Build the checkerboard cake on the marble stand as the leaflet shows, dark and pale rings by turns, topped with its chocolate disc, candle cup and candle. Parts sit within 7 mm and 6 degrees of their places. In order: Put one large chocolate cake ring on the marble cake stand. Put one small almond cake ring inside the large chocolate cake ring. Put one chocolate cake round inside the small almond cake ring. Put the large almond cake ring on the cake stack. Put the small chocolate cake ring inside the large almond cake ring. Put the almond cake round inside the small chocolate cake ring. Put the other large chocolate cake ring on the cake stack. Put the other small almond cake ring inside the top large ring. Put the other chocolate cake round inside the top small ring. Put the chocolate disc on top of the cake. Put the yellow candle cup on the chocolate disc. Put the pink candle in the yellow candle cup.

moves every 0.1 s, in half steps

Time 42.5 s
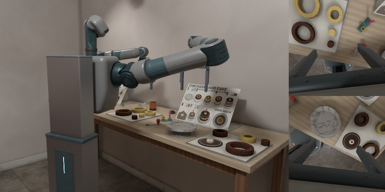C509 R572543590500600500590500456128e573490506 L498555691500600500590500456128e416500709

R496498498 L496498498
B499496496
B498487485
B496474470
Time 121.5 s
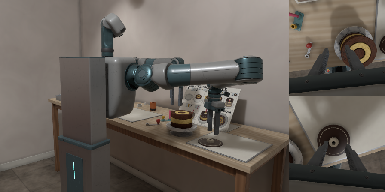C509 R594597564501600499525499403055e599505483 L552573632500600501569500428052e480510678

R486536512 L460522621
L460522619
L460522619
L460522621
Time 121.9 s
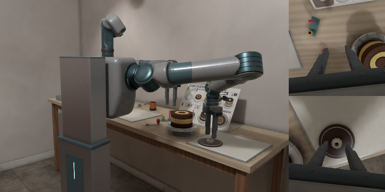C509 R592602565500600500525500403055e601503487 L546577653500600500569500428052e468514688

R496498500 L460524621
L460528621
L462534609
L468542593
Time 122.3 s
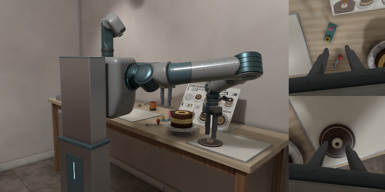C509 R592602566500600500525500403055e601503487 L539582673500600500569500428052e457517695

L477546564
L487548534
L492536514
hold
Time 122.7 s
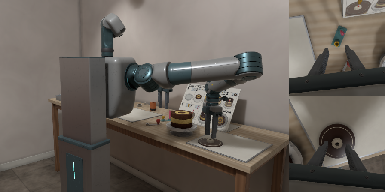C509 R592602565500600500525500403055e601503487 L537590681500600500569500428052e453521697

hold
hold
hold
R496514498
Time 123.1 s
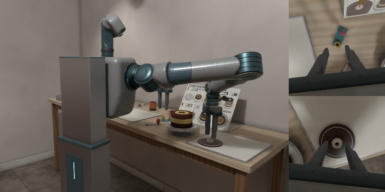C509 R592602565500600500525500403055e601503487 L537591681500600501569500428052e453522697

R496530498
R498538498
R498536498
R496522498
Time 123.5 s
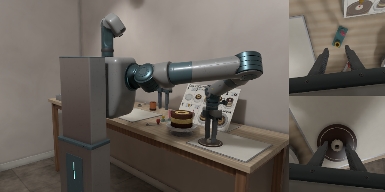C509 R592609565500600500525500403055e602503489 L537591681500600501569500428052e453522697

R496510498 L498498498
R496502498500498500500
hold
hold
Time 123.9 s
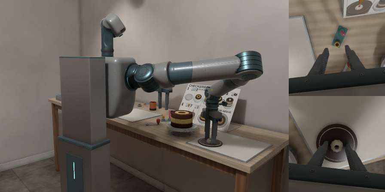C509 R592610565500600500526500403055e602503490 L537591681500600501569500428052e453522697

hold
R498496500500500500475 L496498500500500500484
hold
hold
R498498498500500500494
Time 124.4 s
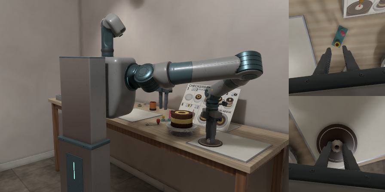C509 R592610565500600500526500403034e602503490 L537591681500600501569501428036e453522697

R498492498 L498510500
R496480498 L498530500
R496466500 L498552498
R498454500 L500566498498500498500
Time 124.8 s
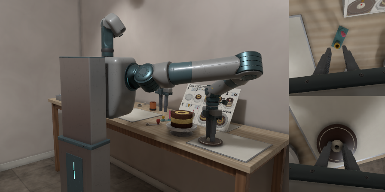C509 R592607565500600500526500403034e602503489 L537597681500600500569501428036e453524697

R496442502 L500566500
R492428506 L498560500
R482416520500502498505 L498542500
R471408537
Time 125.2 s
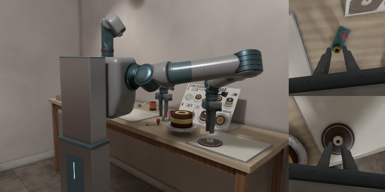C509 R591595567500600501525501403030e600501486 L537606681500600500569500428036e453531696

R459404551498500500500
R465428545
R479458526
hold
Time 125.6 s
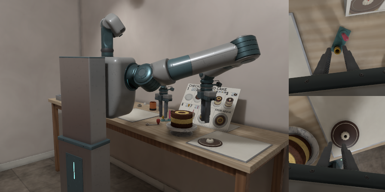C509 R586584574500600499526499403030e600487495 L537607681500600500569499428036e453531696

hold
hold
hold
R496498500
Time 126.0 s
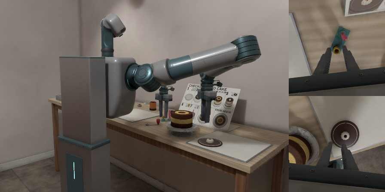C509 R586584574500600500526500403030e600487495 L537607681500600500569499428036e453531696

R498496498500500500525
R506490488
R514484478 L498498498
R521478466
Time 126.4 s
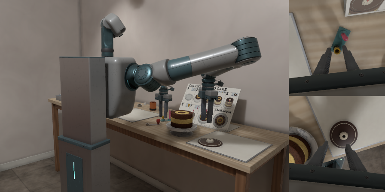C509 R587583572500600500526500403055e600489492 L537607681501600500569499428036e453531696

R525478461
R521488466500500498500
R515498474
R508502484
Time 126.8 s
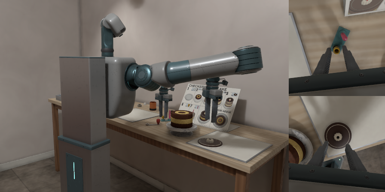C509 R591581566500600500526500403055e598497483 L537607681501600500569499428036e453531696

hold
hold
hold
R496516498
R496536498
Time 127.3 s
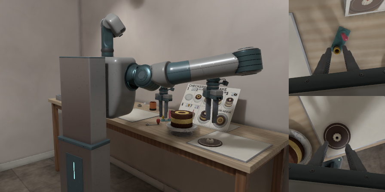C509 R592582566500600500526500403055e598499482 L537607681500600500569499428036e453531696

R496560498
R498576498
R498586496
R498588496
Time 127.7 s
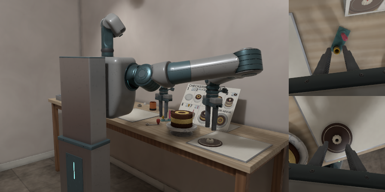C509 R592594566500600499526499403055e600500486 L537607681500600500569499428036e453531696

R498580498
R498570498
R498554498
R498542498
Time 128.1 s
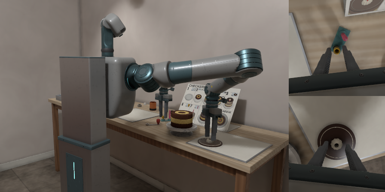C509 R592607565500600500526499403055e602501491 L537607681500600500569499428036e453531696

R496524498
hold
hold
hold
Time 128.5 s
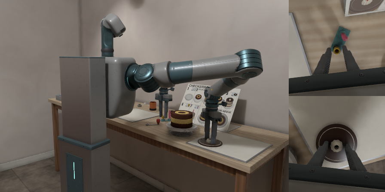C509 R592610565500600500526500403055e603501492 L537607681500600500569499428036e453531696

R498498500500500500475
hold
hold
hold
R498496498
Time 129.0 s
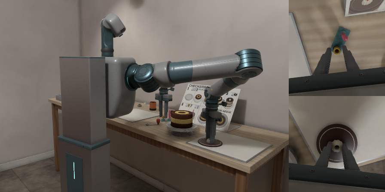C509 R592610565500600500526500403033e603501492 L537607681500600500569499428036e453531696

R498486498500500500496
R498474498
R496458500
R496448500
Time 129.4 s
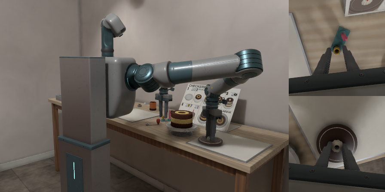C509 R592606565500600500526500403033e602501490 L537607681500600500569499428036e453531696

R494434504e492490484
R490424510
R479410526
R465402543
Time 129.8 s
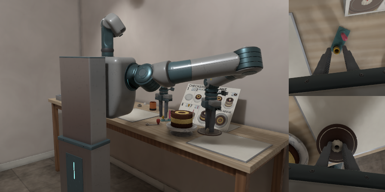C509 R590593568500600500526500403033e601498488 L537607681500600500569499428036e453531696

R453398559
R447402567
R442410575
R438422581
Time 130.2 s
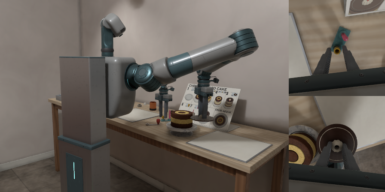C509 R582577579501600499526499403033e600480501 L537607681500600500569499428036e453531696

R432438589502500502500
R426452598
R422466604
R422476604
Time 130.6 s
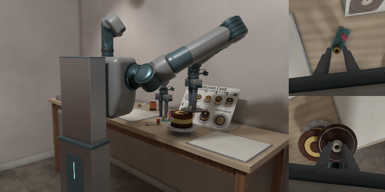C509 R570570595501600499526499403033e596465522 L537607681500600500569499428036e453531696

R426490598e483472630
R434504585e498504612
R453522559e510526584
R475534535
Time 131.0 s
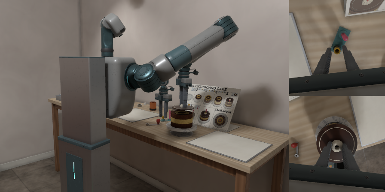C509 R560571608500600499526499403033e594462542 L537607681501600500569499428036e453531696

R488530514
hold
hold
hold
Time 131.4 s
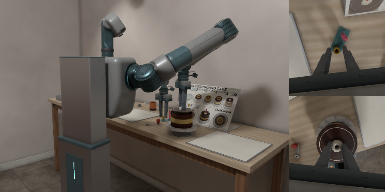C509 R559574609500600500526500403033e595464545 L537607681500600500569499428036e453531696

hold
hold
R498502498
R498506498
R496512498
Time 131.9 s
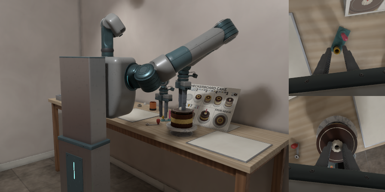C509 R559575609500600500526500403033e595465545 L537607681500600500569499428036e453531696

R496514498
R496512500
R498510500
hold
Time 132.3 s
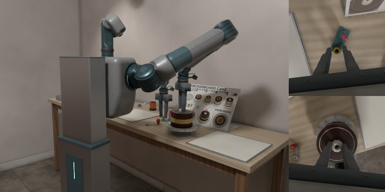C509 R559578609500600500526500403033e596466547 L537607681500600500569499428036e453531696

R498502498
hold
hold
hold
R496500500500500500519 L498498500500500500479
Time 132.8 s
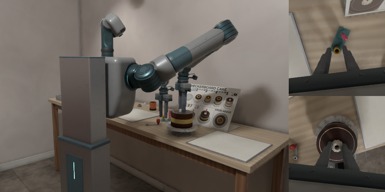C509 R559578609500600500526500403033e596466547 L537607681500600500569499428033e453531696

hold
hold
hold
R498494498 L496496498500500500492
R498482498 L496490498
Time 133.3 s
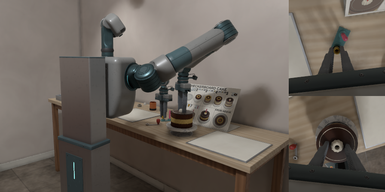C509 R559578609500600500526500403052e596466547 L537607681500600500569500428020e453531696

R498468498 L498480498
R506450492 L498468500
R518440480 L498456498
R541444455 L498438494
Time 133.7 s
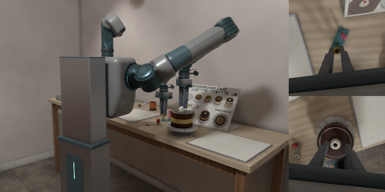C509 R561570608500600500526500403052e595463542 L537601681500600500569499428020e453529696

R563454433 L502420484
R578468414 L509402464
R584476408 L517396440
R588482404e515566364 L522400416
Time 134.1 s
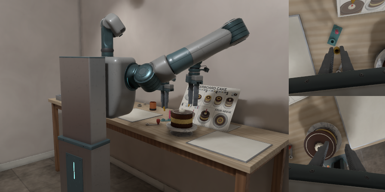C509 R574565594499600501526501403052e598468520 L539586675501600500569499428020e455521696

R588484406e511578368 L528412397
R590486406e505586374 L532426385
R590484406 L534436379
R590484406 L533442373
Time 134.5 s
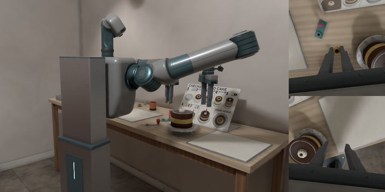C509 R590562579499600501526501403052e599482497 L545573656500600500569500428020e465513690

R588484406 L533444373
R582486412 L533448371
R574486418 L535450371
R561488433 L537458369
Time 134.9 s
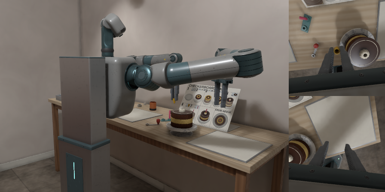C509 R604560565499600501526501403052e597500481 L552565634500600500569500428020e477507680

R547490447 L537466369500500500500
R529494467 L535480373
L530494383
L520516416
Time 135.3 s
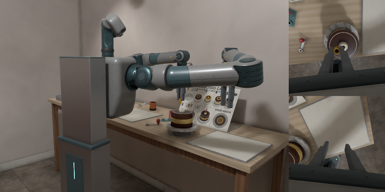C509 R609560559500600500526501403052e597509477 L558562614500600500569500428020e490503666

L511532450
L504532478
hold
hold
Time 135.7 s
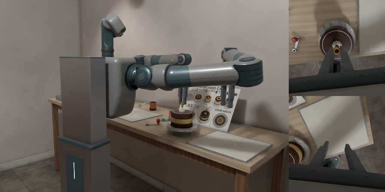C509 R609559560500600500526500403052e597508477 L560567609500600500569500428020e493506662

hold
hold
L496498500
L496500502
L496504502
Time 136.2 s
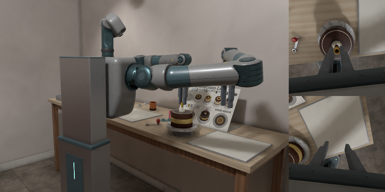C509 R609559559500600500526500403052e597508477 L560567609500600500569500428020e493506662

L496510500
L496514500
L496518500
L498520500
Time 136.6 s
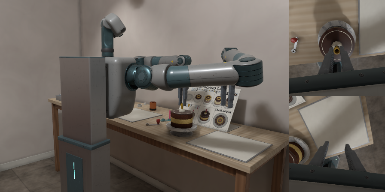C509 R609559559500600500526500403052e597508477 L559569609500600500569500428020e493507663

L498520498
L498518498
L496512498
hold
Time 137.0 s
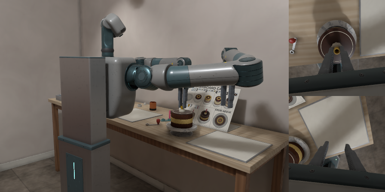C509 R609559559500600500526500403052e597508477 L560573609500600500569500428020e493509663

L496502500
hold
hold
hold
L498498500500500500515
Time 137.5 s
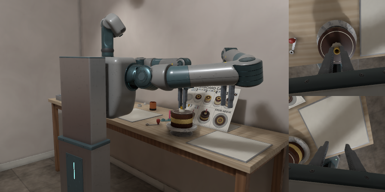C509 R609559559500600500526500403052e597508477 L559573609500600500569500428020e493510663

hold
hold
hold
L496490498
L496476498
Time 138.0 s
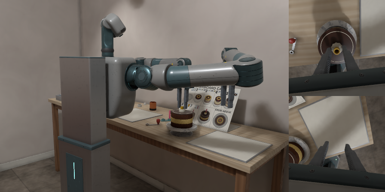C509 R609560559500600500526500403052e597508477 L560573609500600500569500428035e493510663

L496458504
L494442514
L491448540
L488474576
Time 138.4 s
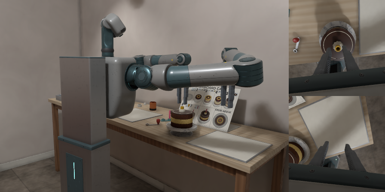C509 R609560559500600500526500403052e597508477 L559565612500600500569500428035e492505664

L484504606
L480522622
L481530626
L481530626502500500500
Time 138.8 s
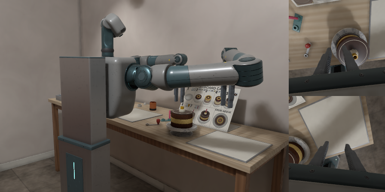C509 R609559560500600500526500403052e597508477 L557568630500600499569500428035e483507674

L481530626
L481530626
L481530628
L479530628
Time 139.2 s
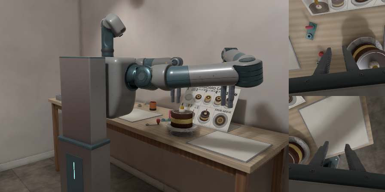C509 R609560559500600500526500403052e597509477 L554573652500600500569500428035e474511683

L479532626
L479532626
L482536618
L484542606
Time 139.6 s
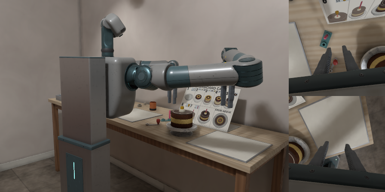C509 R609559559500600500526500403052e597509477 L551579673500600500569500428035e467515689

L488548580
L491552550
L492542524
L496526506
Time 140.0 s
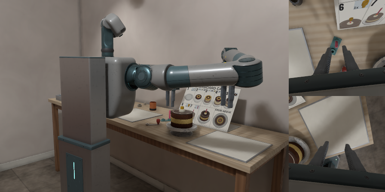C509 R609559559500600500526500403052e597509477 L549587684500600500569500428035e464520691

hold
hold
hold
L496520500
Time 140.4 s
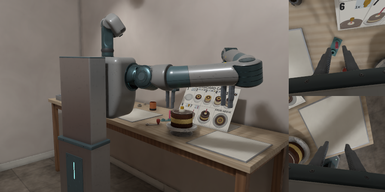C509 R609559559500600500526500403052e597509477 L549589684500600500569500428035e464520691

L496540500
L496562500
L496570498
L496564498500500498500
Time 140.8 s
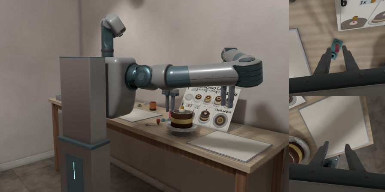C509 R609559559500600500526500403052e597509477 L549599684500600500569500428035e464525690

L496550498
L496530500
hold
L498504500
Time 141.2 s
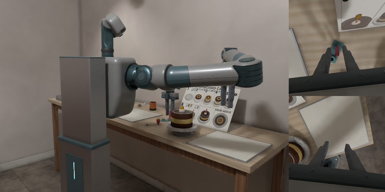C509 R609559559500600500526500403052e597509477 L549604684500600500569500428035e464529690

hold
hold
hold
L496498498500500500473
hold
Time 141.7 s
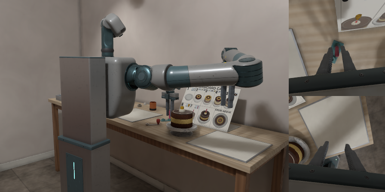C509 R609559559500600500526500403052e597509477 L549604684500600500569500428012e464530690

hold
L498498500
L498492500
L498484500500500500496
L498472500
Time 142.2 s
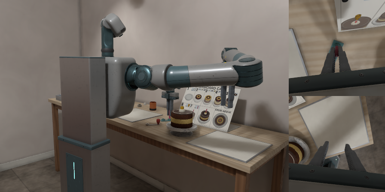C509 R609560559500600500526500403052e597509477 L549603684500600500569500428011e464529690

L496464500
L496448496
L498430490
L501410474
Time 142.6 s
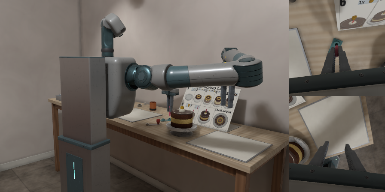C509 R609559559500600500526500403052e597509477 L549594683500600500569500428011e464525691

L503396452
L506396424
L508404400
L512420384
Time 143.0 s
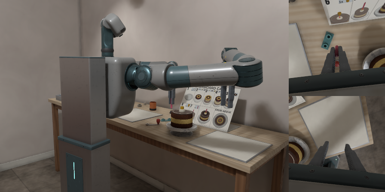C509 R609559559500600500526500403052e597509477 L551578670500600501569500428011e466515689

L511432376
L513442370
L513446368
L513448366
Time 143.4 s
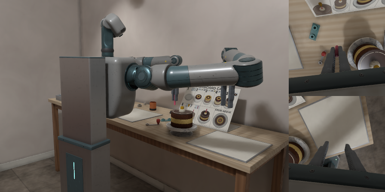C509 R609559559500600500526500403052e597508477 L554568649500600501569500428011e474509683

L513448366
L513450366
L513450366
L513454370498500500500
